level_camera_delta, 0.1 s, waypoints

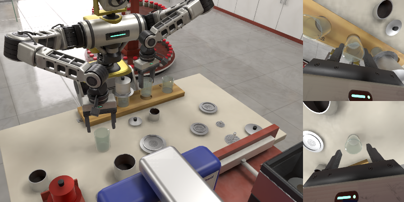R -153 632 719, 0 100 0, -96 0 -27, 76. L 4 634 1031, 0 100 0, -70 0 -72, 57. Base. Camera 737, 2 58 81, 100 -4 0

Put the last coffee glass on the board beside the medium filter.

R501540501499500500500 L501524500500500500490 B500500500
